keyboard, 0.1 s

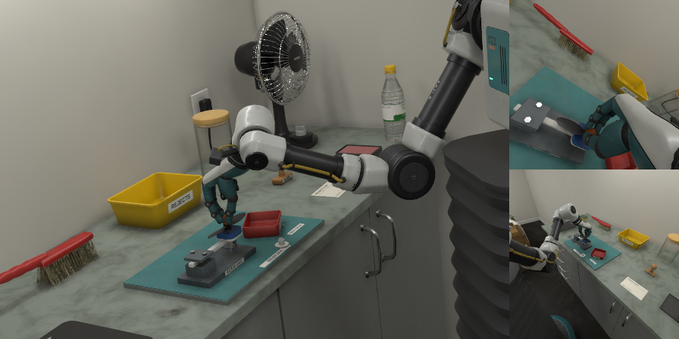R -149 637 1637, 1 100 0, -78 1 63, 5, tips 20 36 124, 23 55 125, 5 57 124, -10 40 59, -21 40 53. Base. Camera 742, -4 31 95, 99 14 0

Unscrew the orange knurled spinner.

> d1 k1 q11 x5 thumb -1 -1 1 little 0 0 -1
